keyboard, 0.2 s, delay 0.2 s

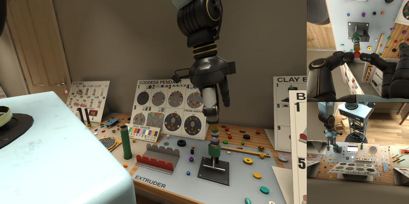R 168 169 394, 17 99 -2, 44 -6 90, 12, tips 0 -21 158, 30 110 168, 0 14 160, -30 110 167. Camera 1141, -2 26 97, 100 8 0

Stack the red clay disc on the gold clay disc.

> f3 x12
